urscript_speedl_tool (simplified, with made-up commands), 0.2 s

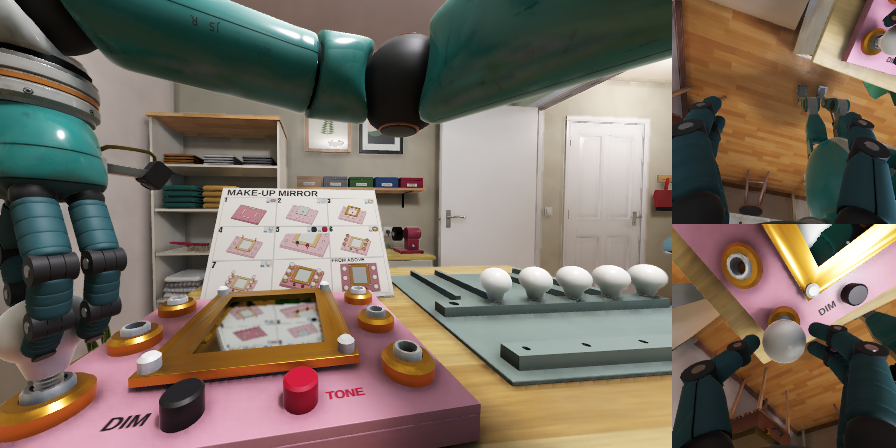R -214 73 164, 0 100 0, 92 0 -40, 52, tips 0 -35 145, 12 34 146, -12 34 146. L -358 -42 14, 0 100 0, 94 0 34, 126, tips 0 75 145, 12 -74 147, -12 -74 147. Base. Head -20 2. Camera 175, 0 3 100, 100 0 0

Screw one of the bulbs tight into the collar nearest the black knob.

right: speedl(in_tool([0.000, 0.000, -0.001, 0.04, -0.01, -2.07]), a=5)
right: rq_move(150)
right: set_thumb([0.000, 0.000, 0.000])
right: set_index([0.000, 0.000, 0.000])
right: set_middle([0.000, 0.000, 0.000])
left: speedl(in_tool([0.000, 0.000, 0.000, 0.00, 0.00, 0.00]), a=5)
left: rq_move(0)
left: set_thumb([0.000, 0.000, 0.000])
left: set_index([0.000, 0.000, 0.000])
left: set_middle([0.000, 0.000, 0.000])
set_base([0.000, 0.000, 0.00])
set_head([0.00, 0.00])
